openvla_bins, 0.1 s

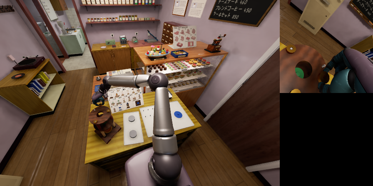R -321 93 754, 0 70 71, -97 17 -18, 12, tips 15 28 124, 16 65 125, 7 44 63, -10 42 56, -22 41 51. Base. Camera 979, 0 -72 -70

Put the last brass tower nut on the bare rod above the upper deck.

116 131 131 127 124 123 0 128 128 128 128 128 128 128 128 128 128 128 128 128 128 128 128 128 128
